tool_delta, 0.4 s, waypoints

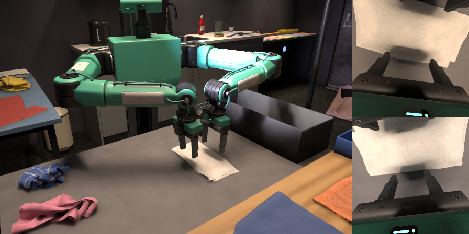R 37 477 805, 5 100 4, 56 1 -83, 60. L 131 486 862, -4 100 -3, -56 0 83, 87. Base. Camera 534, -1 40 92, 100 2 0

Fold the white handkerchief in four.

R485500503500500500500 L515498521500501500503 B500500500
